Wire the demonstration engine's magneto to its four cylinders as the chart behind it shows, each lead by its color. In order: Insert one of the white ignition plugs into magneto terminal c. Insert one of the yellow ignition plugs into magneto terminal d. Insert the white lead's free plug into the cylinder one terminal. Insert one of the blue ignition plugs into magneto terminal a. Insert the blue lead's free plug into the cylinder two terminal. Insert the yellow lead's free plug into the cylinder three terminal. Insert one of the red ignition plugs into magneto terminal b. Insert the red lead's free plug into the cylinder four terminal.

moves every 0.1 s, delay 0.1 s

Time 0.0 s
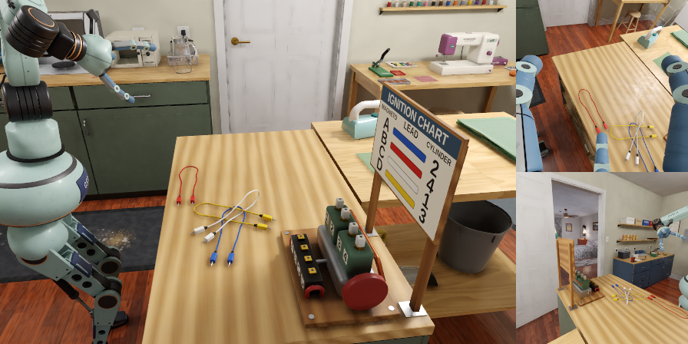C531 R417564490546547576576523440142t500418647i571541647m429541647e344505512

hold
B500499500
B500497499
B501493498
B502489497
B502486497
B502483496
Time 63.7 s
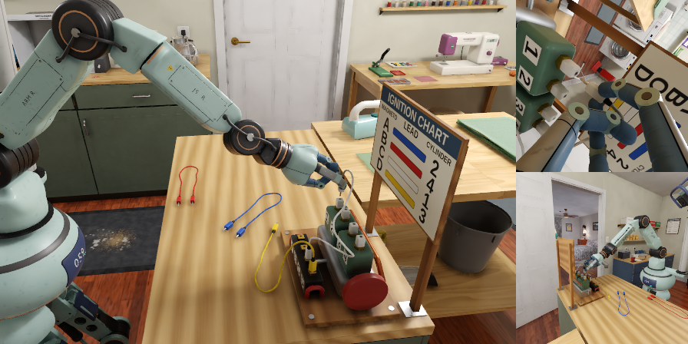C531 R547615432586550511549413506019t500528603i511497642m489497642e424530431

hold
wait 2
R501503500
R501505501499500499500
R501505501
R500505501
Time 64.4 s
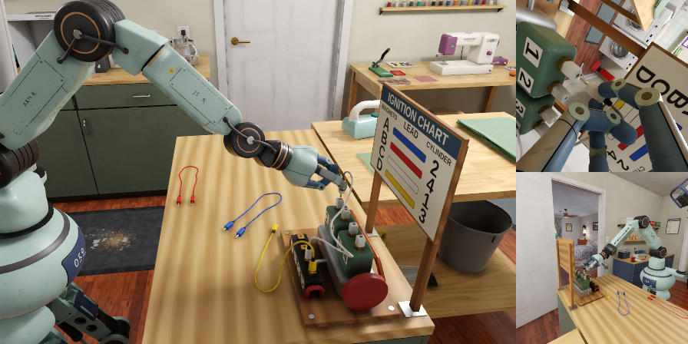C531 R547617432587549510548413507019t500528603i511497642m489497642e425531431

R500507500
R500508500
R500509499
R499511500
R500513500
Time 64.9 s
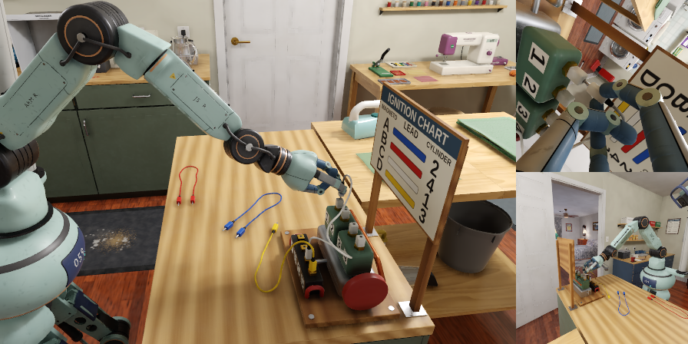C531 R547619432587548510548412507018t500528603i511499643m489499643e426532431

R500514500500499501500
R500513499500496501500
R501513499500492501500
R502513498500488501500
R502513498500487501500
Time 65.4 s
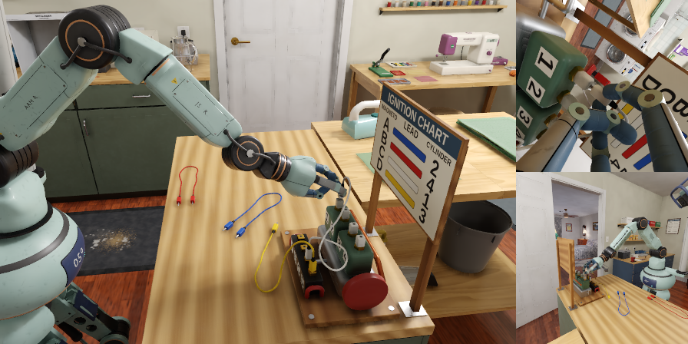C531 R546622432586548517547412511018t500528603i511503643m489502644e428534429

R501507498500487501500
R501507499500489501500
R501508500500498501500
R500508501500508501500
R500508502500513501500
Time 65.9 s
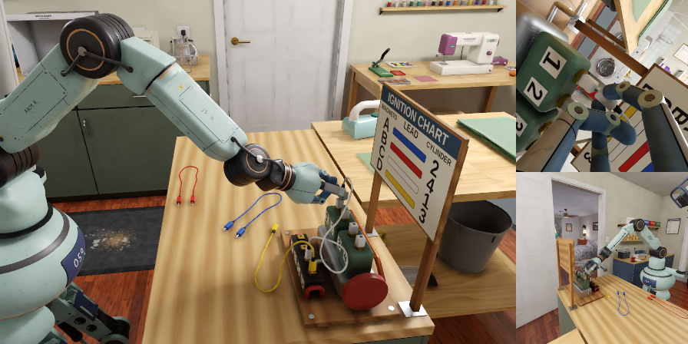C531 R546623432584547527545412515019t500528603i511504643m488501644e429536426

R501509502500514501500
R501509502500515502500
R501508502500515502500
R501505502500509502500
R501502501
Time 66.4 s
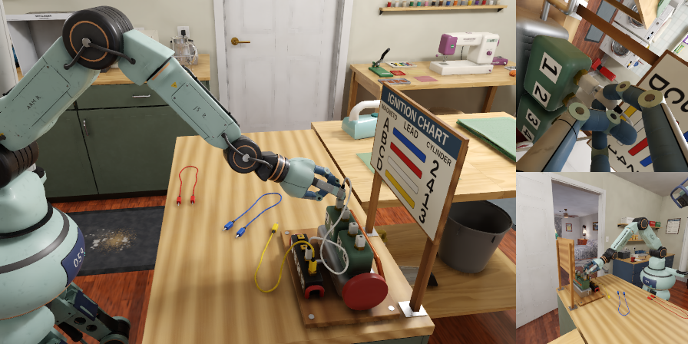C531 R546623432588548507548412504019t500528603i511504643m488502644e428534432

R502500500
R502499500
hold
hold
R500501500
hold
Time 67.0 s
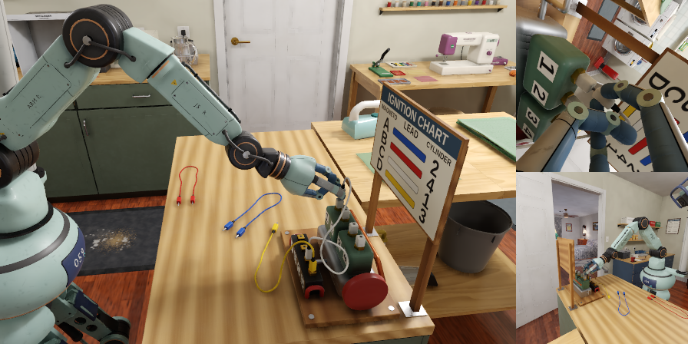C531 R547622432587549506548413504018t500528603i511501643m489499643e427533432

Ri492500495m508500495
Ri513507498m487507498
Rm487508498
Ri513507497m487508497
Ri507506502m493507502
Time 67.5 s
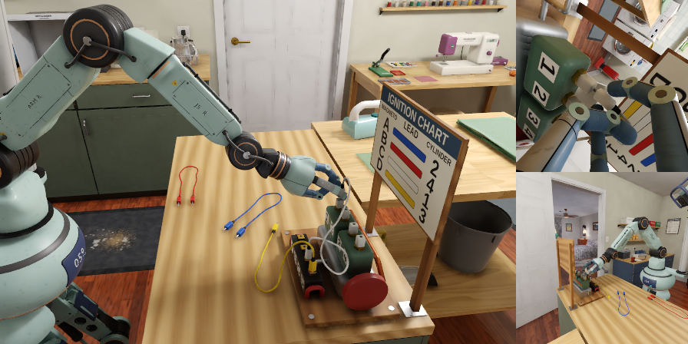C531 R547623432587549506549413504034t500528603i522507640m477506641e428533432

Ri499503505m501504505
Ri495501505m505502505
Ri494500503m506500503
hold
Ri498500501m503500501
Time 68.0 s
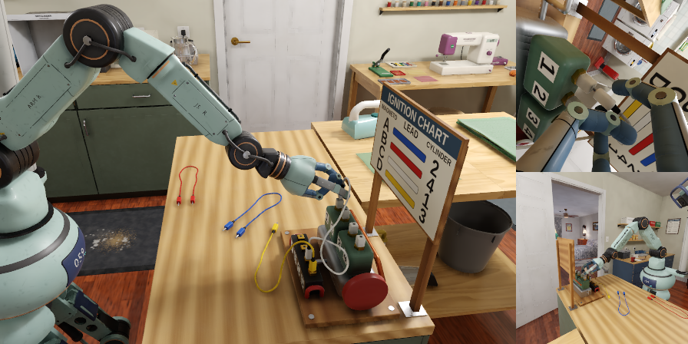C531 R547623432587549506549413504033t500528603i520510646m479510646e427533432

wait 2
Ri499500500
R500499500
R498494500
R496489500
R495488500
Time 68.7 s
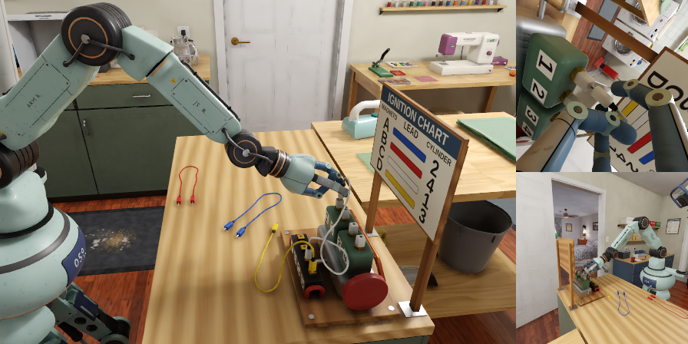C531 R546621432587549506549413504031t500528603i518510646m482510647e427533432

R496489500
R498493501
hold
hold
hold
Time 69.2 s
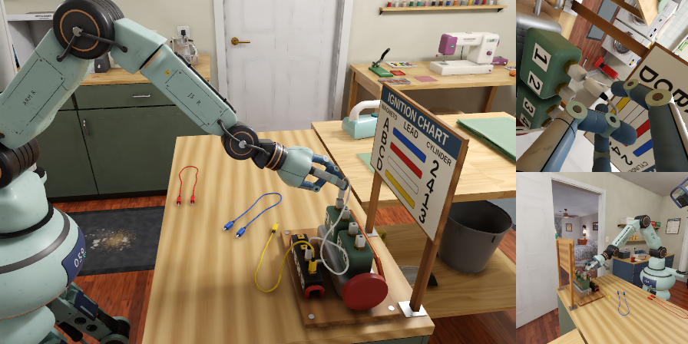C531 R545617433587549506549413504031t500528603i518510646m482510647e424530432

Ri491495500m509495500
Ri485492498m515492498
Rm513493497
Rm511494497
Rm511494495
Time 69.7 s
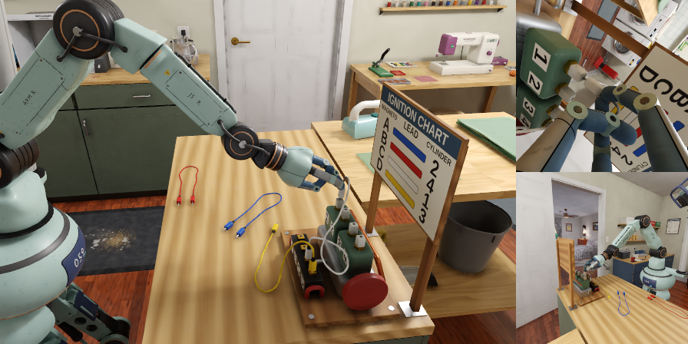C531 R545617433587549506549413504014t500528603i507504646m492504646e424530432

Ri494497496m514493492
Ri490496494m516493489
Ri486495491m517493487
Ri482495489m517493486
Ri478495487m517494486
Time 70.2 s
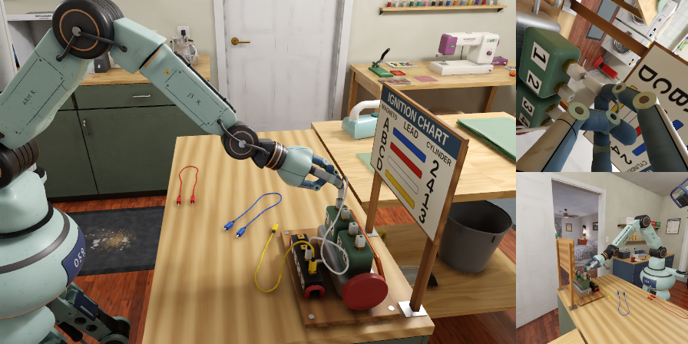C531 R545617433587548506548413504013t500528603i509502646m495502645e424530432

Ri474496484m518494485
hold
hold
R500504499
R500506498
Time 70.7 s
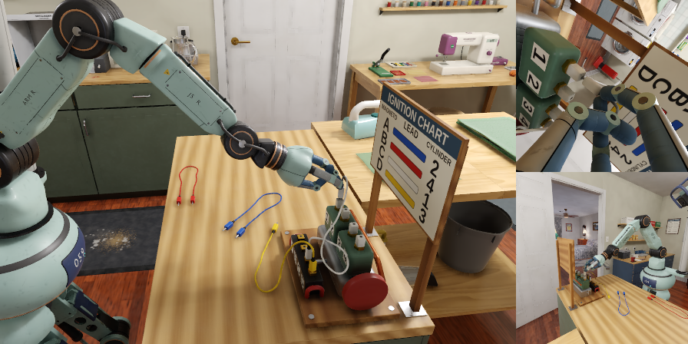C531 R545617433587548507548412504013t500528603i506502645m492502644e424530432

R499511498
R499515499
R499519499i497496498m509497498
R499522499i497490497m515494496
R499523499i496481494m517489494
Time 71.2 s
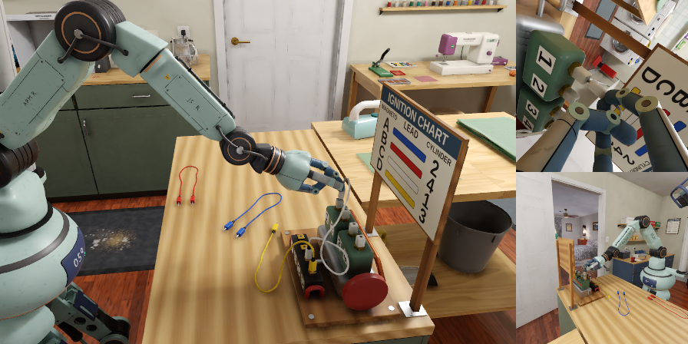C531 R544619432588547507547412504021t500528603i506512647m491510647e425531432

R500523500i493471488m515484493
R502522500i489468485
R503519501499500504500
R504513501
R505506501
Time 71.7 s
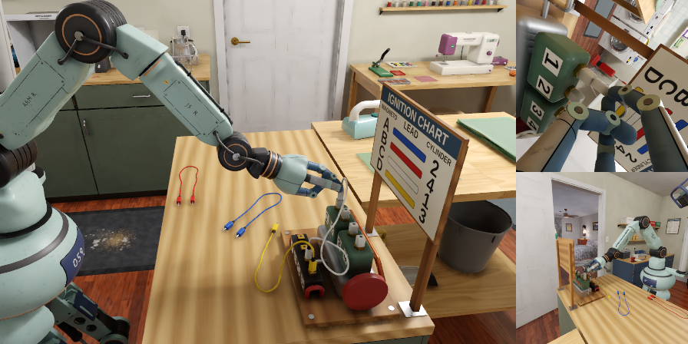C531 R543620432589545506545411504020t500528603i510510648m496510648e426531432

R505502501
R503501501
R502503501m512492493
Rm514492493
Ri486485487m515493492
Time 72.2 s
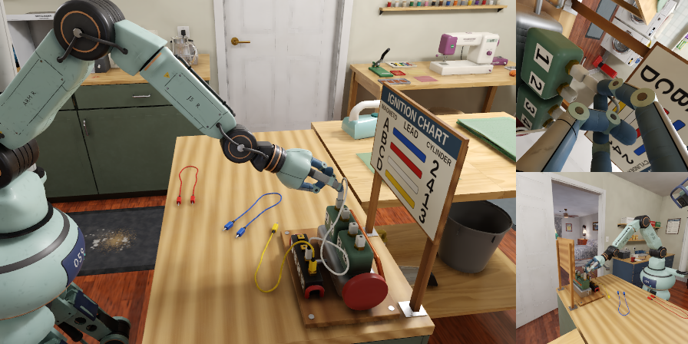C531 R545618432588548506547412504015t500528603i512494645m496500647e424530432

R500506500i485486487m516492492
Ri499498497m499500500
Ri517515508m484504501
Ri518515509m483501500
Ri512510505m482499499
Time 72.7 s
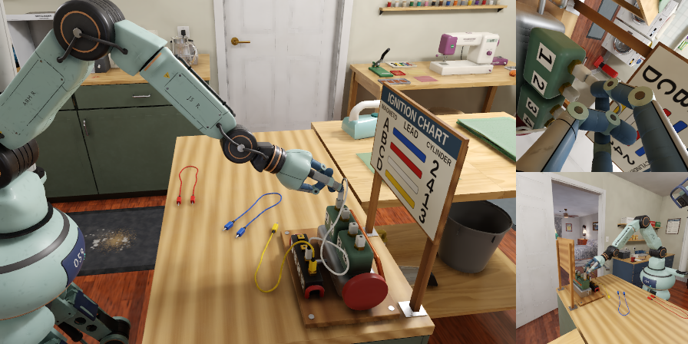C531 R544619432587549506548413504019t500528603i513492642m492504648e424530432

Ri504505502m485502500
Ri499507502m498505501
Ri497508502m504505501
Ri497507501m507503500
Ri497504500m505502499
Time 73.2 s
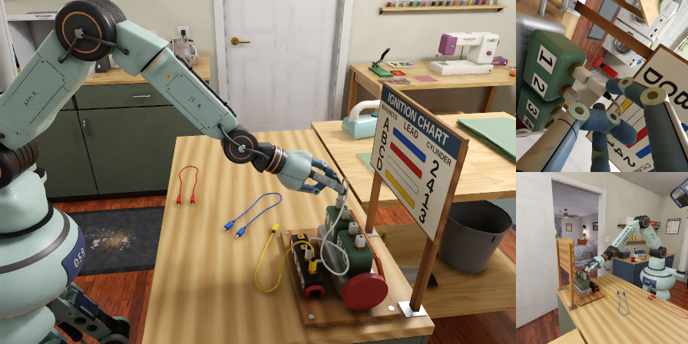C531 R545619432587549506549413504028t500528603i517506647m482507648e425531432

Ri498503500
hold
hold
R491497500
R481493499501502501500
R475490500506506505500
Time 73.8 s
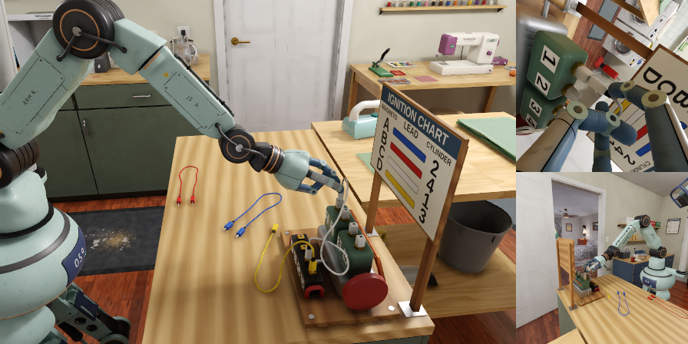C531 R542618432587549506549413504026t500528603i515509647m485509647e424529432

R473492501511510509500
R475496503515514512500
R478500504517516514500
R481503504516516514500
R482505505515515513500
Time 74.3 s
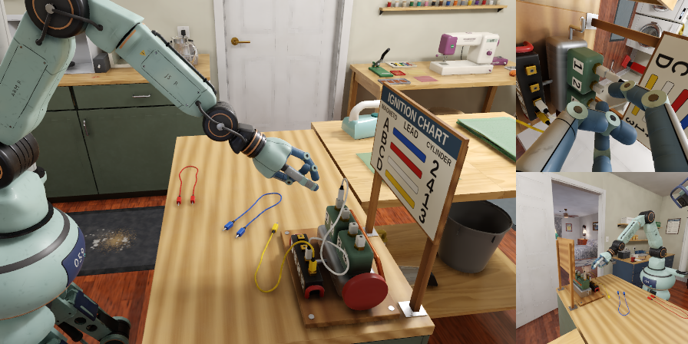C531 R528616433575566500562429467026t500528603i515509647m485509647e413520434

R483509507514516513500
R482512508514518515500
R483515508514519515500
R485517508514520514500
R486520509515521514500
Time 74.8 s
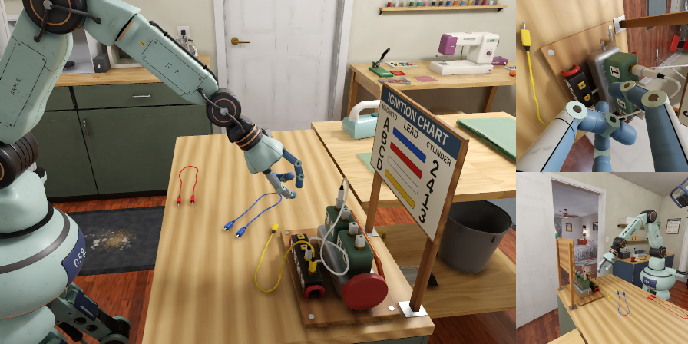C531 R519623437558582498561455434026t500528603i515509647m485509647e412519436

R487521509515520513500
R489522509514520513500
R490523509514520513500
R492524508515520512500
R494524507515521512500
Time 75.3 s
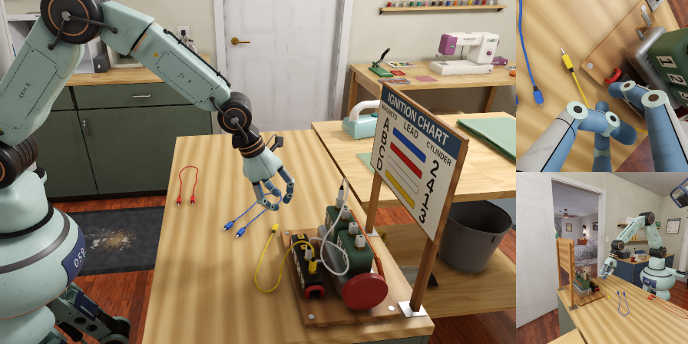C531 R511635442536593504536490407026t500528603i515509647m485509647e417524437

R495523507514521513500
R496521507514520513500
R498520506514520512500
R499519504514521512500
R499516503513519511500
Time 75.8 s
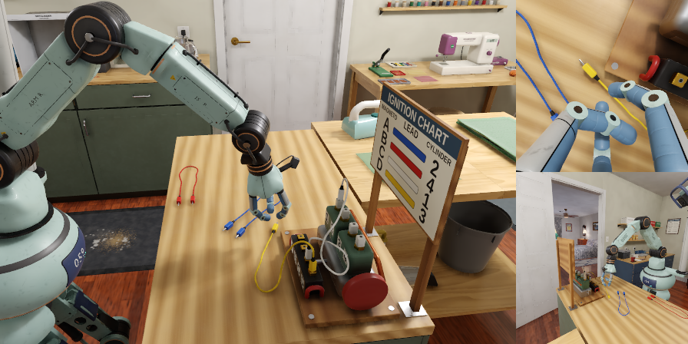C531 R509647446518597518496519402026t500528603i515509647m485509647e427532435

R500513503511515509500
R501511503508511507500
R501510503505508505500
R501506502503504503500
hold
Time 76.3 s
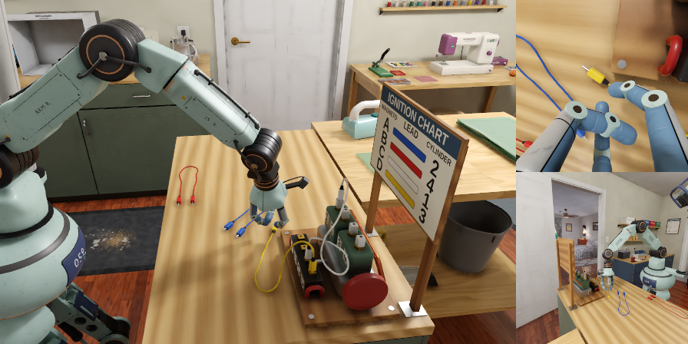C531 R509653448510595530470532410026t500528603i515509647m485509647e433540432

R500500500
hold
hold
R502501506497498501500
R504503514494495502500
R506507521491492502500
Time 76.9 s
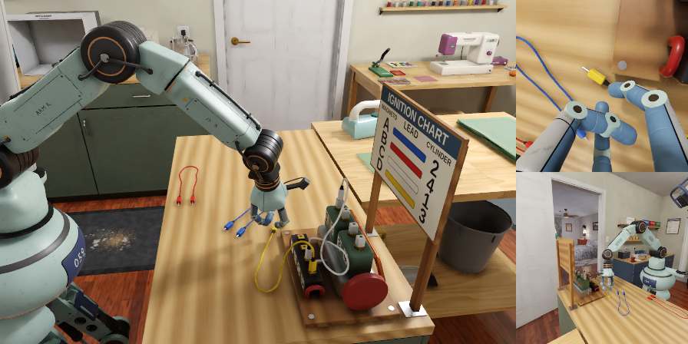C531 R509653449509595529471530409026t500528603i515509647m485509647e434541433

R507512523490492502500
R505515517492494502500
R502516508
R501513502499499500500
R501509500
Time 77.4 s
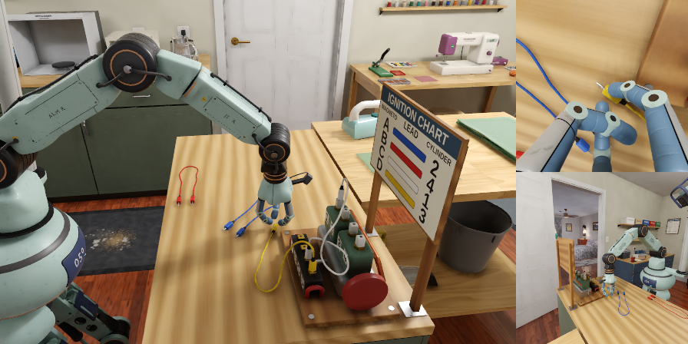C531 R511660457502599517480517403026t500528603i515509647m485509647e438548441

R498505500
R495502501
R491500501
R486500502
R484500502
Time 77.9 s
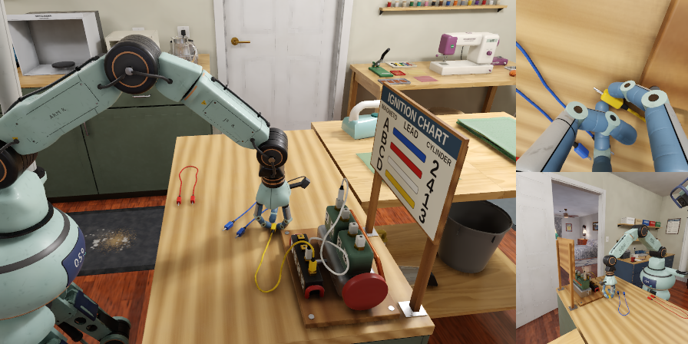C531 R509662458503599517481517403026t500528603i515509647m485509647e437547441

R484500502
R489500501
R495500501
hold
hold
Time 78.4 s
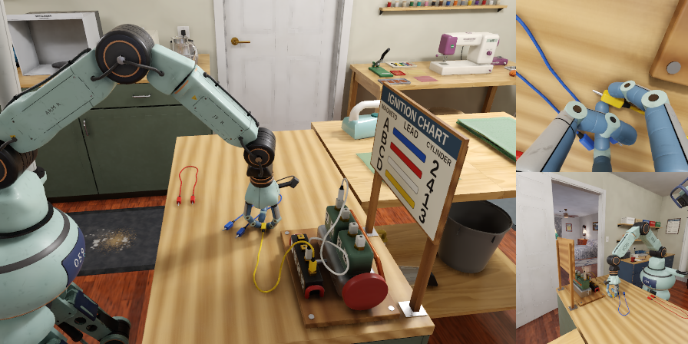C531 R503662458503599517481517403026t500528603i515509647m485509647e435544441

hold
hold
R500498496507497500500
R500496493514495499500
R500496490518493498500
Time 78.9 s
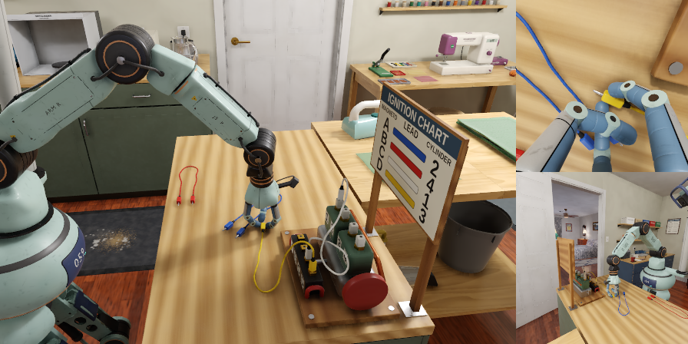C531 R503662458502597523483523404026t500528603i515509647m485509647e435544438

R500497490520493498500
R500501491519494498500
R501503493516494498500
R501503495511496498500
R500502497506498499500
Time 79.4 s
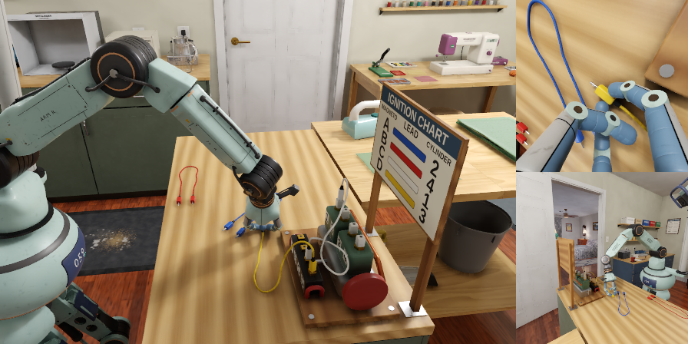C531 R503661454502586551494551414026t500528603i515509647m485509647e438548429

hold
hold
hold
Ri492495500m508495500
Ri476486484m523486484
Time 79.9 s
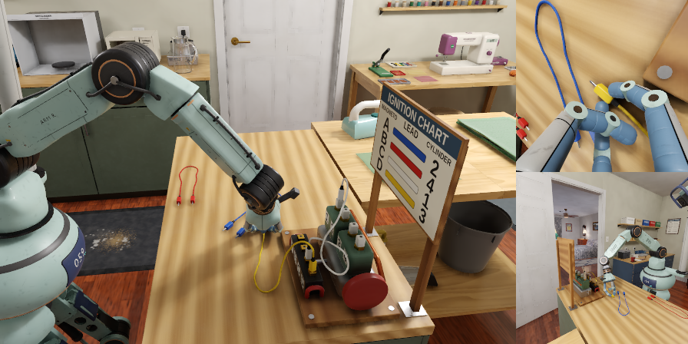C531 R503661454501583556496556417026t500528603i515509647m485509647e439549427

Ri475486483m524486483
Ri473488481m526488482
Ri471495480
Ri470500480
Rm527497485
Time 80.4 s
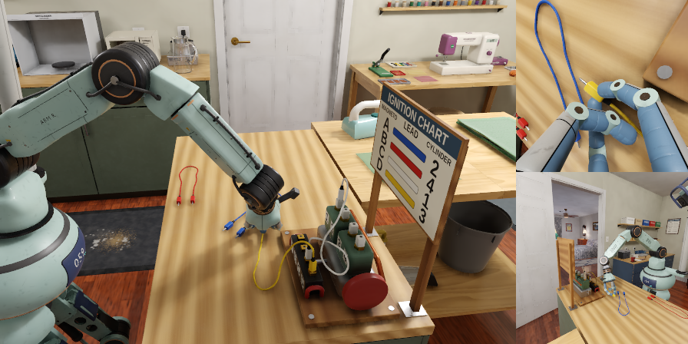C531 R503662454501583556496556417019t500528603i510497643m488496644e439549427

Ri472499481m528498484
Ri475495482m529500484
hold
hold
hold
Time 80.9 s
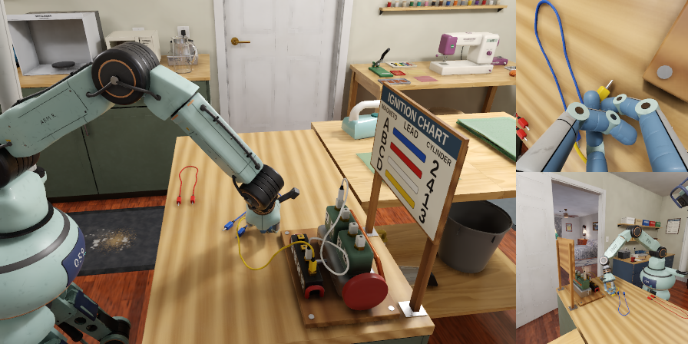C531 R503661454501583556496556417020t500528603i492506636m509488629e439549427

hold
hold
hold
hold
hold
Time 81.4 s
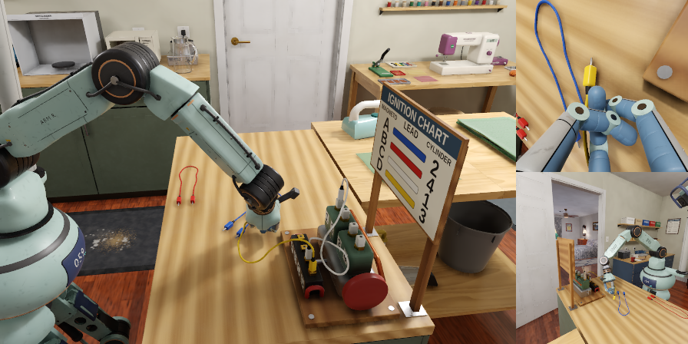C531 R503661454501583556496556417021t500528602i491505635m511488627e439549427

hold
Ri509495507m494509507
Ri523503511m477519519
Rm478518518
Rm479515513
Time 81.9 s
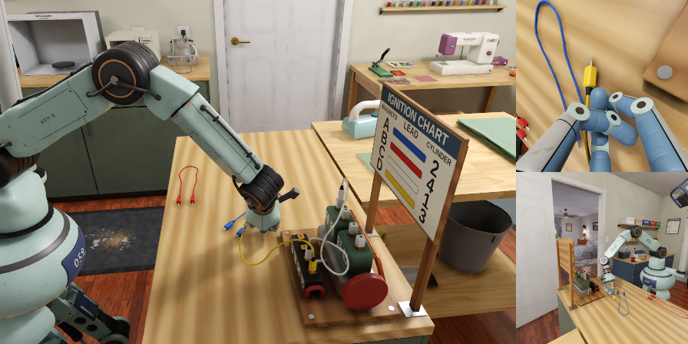C531 R503662454501583556496556417012t500528602i505508645m501496637e439549427

hold
Rm494504502
hold
Ri501500500
hold
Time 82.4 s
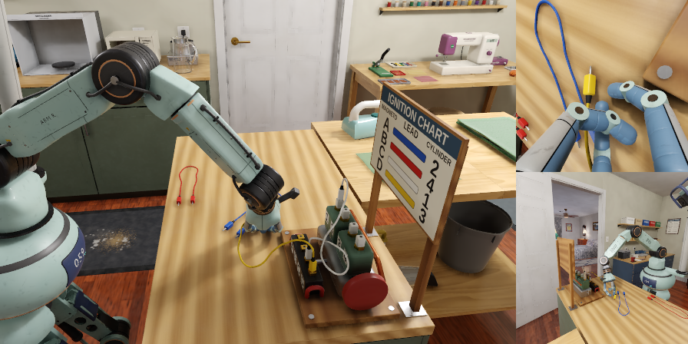C531 R503661454501583556496556417025t500528603i514508646m486508646e439549427

hold
R500492500501503499500
R499483500501507498500
R497479500502513497500
R494480501503519496500
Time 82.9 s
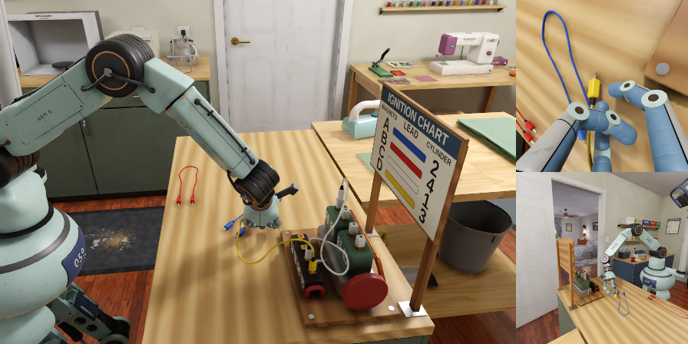C531 R503657454507582556491557418026t500528603i515508646m485509646e437546427

R492483502503524496500
R489488503503526498500
R487494505503527499500
R486500505502527500500
R487505505500528502500
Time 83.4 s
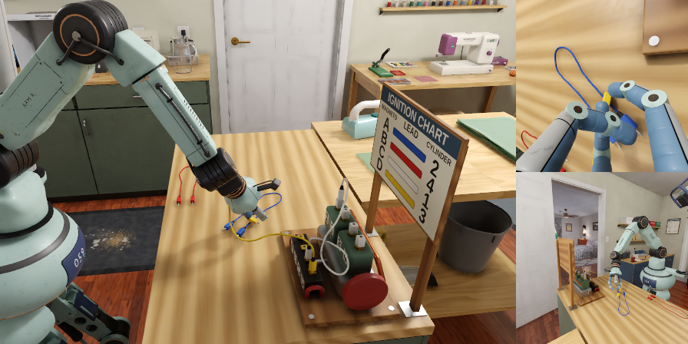C531 R497650456539578548455562436026t500528603i515508646m485509646e424529430

R489508504500527504500
R492508503500524504500
R496506502500520503500
R498505501499514503500
R499504501499509502500
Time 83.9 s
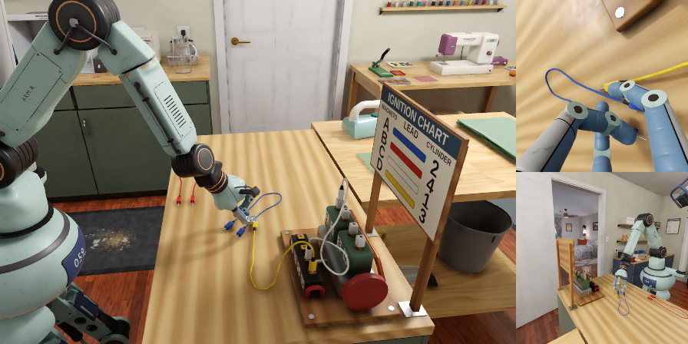C531 R494654456550581530431558457026t500528603i515508646m485509646e421527436

R500502501500505501500
R500501500
hold
hold
R500500500499495499500
R500500500498490497500
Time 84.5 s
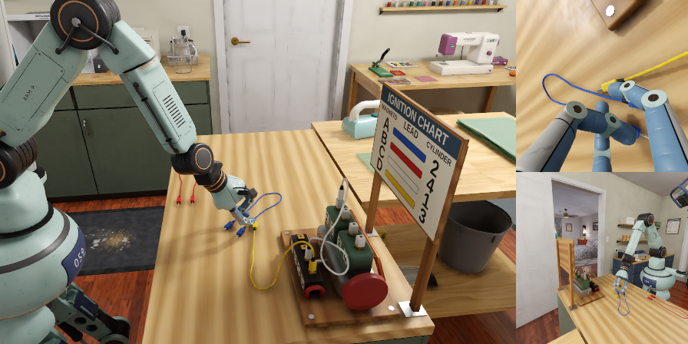C531 R494655456550582527427557462026t500528603i515508646m485509646e420527438

R500500499497485496500
R500499498496481495500
R500499499496476494500
R500499499496473493500
R500499499495472493500
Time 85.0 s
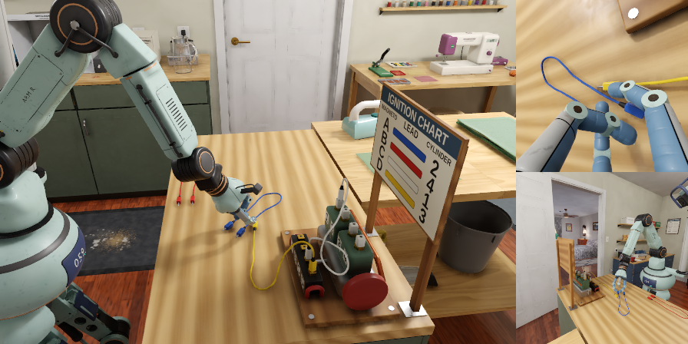C531 R494654456546580539452559435026t500528603i515508646m485509646e423528433

R500500499495472493500
R500500499495473493500
R500499499495473493500
R499498499495472493500
R500499499495472494500
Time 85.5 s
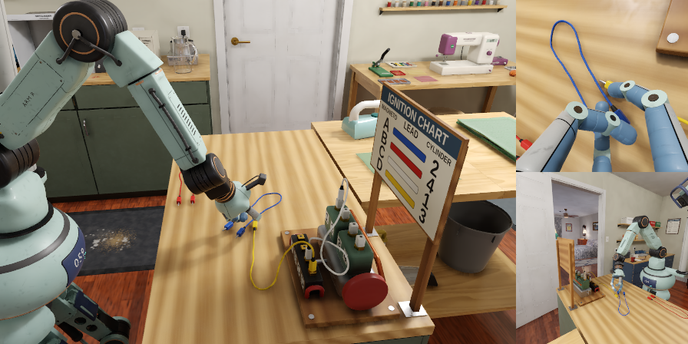C531 R493654456534579551495556417026t500528603i515508646m485509646e425531430

R500499499495472494500
R500499500495473494500
R500498500495472494500
R500498500494472495500
R500498499494472495500
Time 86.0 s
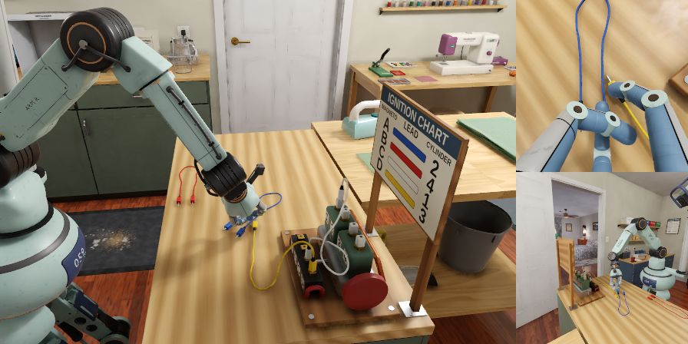C531 R492653456514581557544546423026t500528603i515508646m485509646e428535428

R500498500494473495500
R500498501494473496500
R500499501494472496500
R500499500493472496500
R500498500493472496500
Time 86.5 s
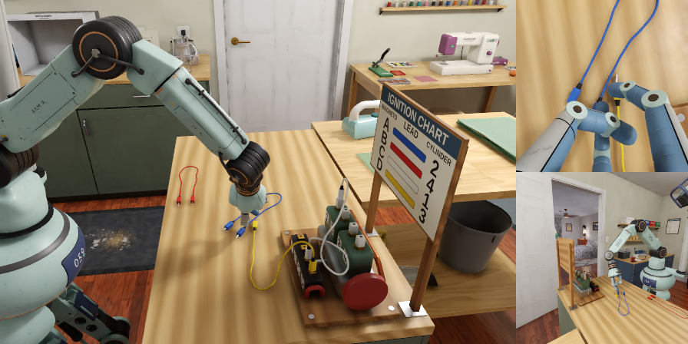C531 R492653456493587549581533452026t500528603i515508646m485509646e432539430

R499498501493472497500
R499499501493472497500
R500499501493472497500
R500499501493473497500
R499500502492473497500
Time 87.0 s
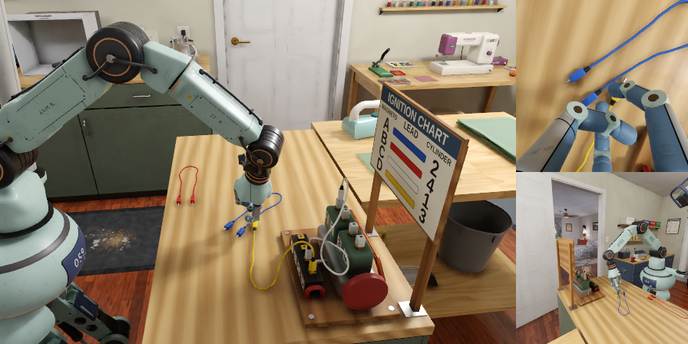C531 R491652455478593530597524497026t500528603i515508646m485509646e434542436

R499500502492472498500
R500500501492472498500
R500500501492472498500
R499500502492472498500
R499501502492472499500
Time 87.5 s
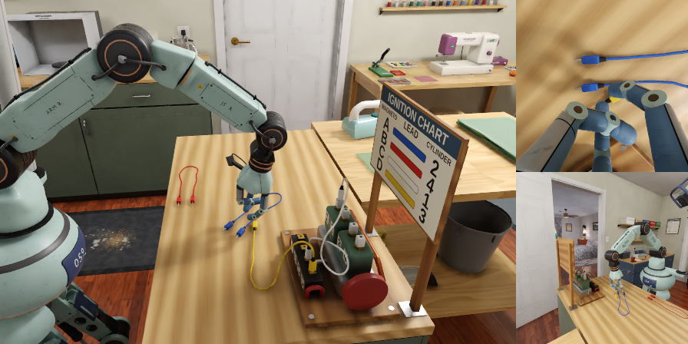C531 R491652455474597500585523548026t500528603i515508646m485509646e434544445

R499501502492473499500
R499502501492473499500
R499501501493477500500
R500501501495481500500
R500502501496486500500
